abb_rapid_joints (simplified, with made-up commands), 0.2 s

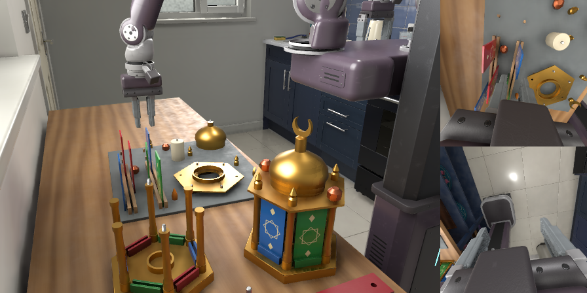R joints 13 1 22 123 0 34 -13, 331 -248 328, 0 0 -100, 0 -100 0, 94. L joints 57 39 28 87 -1 26 -59, 284 533 165, -1 1 -100, -6 -100 -1, 24. Torso joints 861. Base. Camera -602 691 464, 85 -36 -39, -39 -92 0
T_ROB_R: MoveAbsJ [12.5,0.6,22.2,123.0,0.0,34.2,-12.5], v10, fine, tool0;
T_ROB_R: g_MoveTo 94.0;
T_ROB_L: MoveAbsJ [56.7,39.0,28.1,86.9,-1.4,25.9,-58.9], v10, fine, tool0;
T_ROB_L: g_MoveTo 24.4;
Set_torso [861.0];
Set_base [0.0,0.0,0.0];

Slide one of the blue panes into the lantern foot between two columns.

T_ROB_R: MoveAbsJ [12.6,0.6,22.2,123.0,0.0,34.2,-12.6], v10, fine, tool0;
T_ROB_L: MoveAbsJ [54.4,41.0,27.9,85.2,-0.4,25.8,-58.0], v150, fine, tool0;
Set_base [0.0,-0.1,0.0];
